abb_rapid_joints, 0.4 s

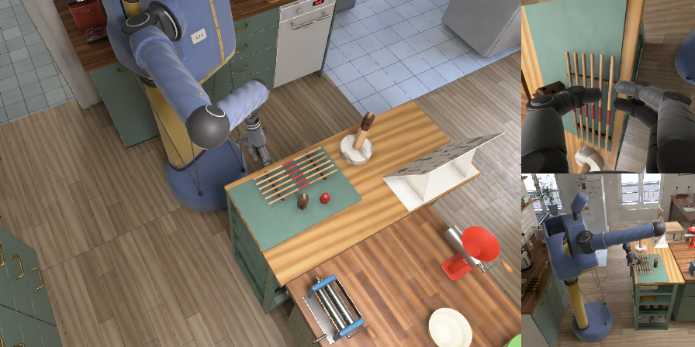R joints 105 26 -127 138 -74 -30 43, 566 -173 995, 35 -14 -93, -85 38 -38, 19, tips 0 -21 158, 15 20 160, -15 20 161. Torso joints 839. Base. Camera 1073 -910 2419, -29 42 -86, 80 60 3
MoveAbsJ [104.6,26.4,-127.3,137.5,-73.9,-30.3,42.6], vmax, fine, tool0;
g_MoveTo 19.1;
Set_thumb [0.0,-21.4,158.4];
Set_index [15.2,20.3,159.8];
Set_middle [-15.2,20.0,160.5];
Set_torso [839.0];
Set_base [0.0,0.0,0.0];

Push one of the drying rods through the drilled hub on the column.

MoveAbsJ [102.3,27.5,-129.3,136.5,-73.1,-33.3,40.8], vmax, fine, tool0;
g_MoveTo 18.6;
Set_thumb [0.0,-21.2,158.3];
Set_index [15.2,20.4,159.8];
Set_middle [-15.2,19.9,160.6];
Set_base [-0.1,0.0,0.0];
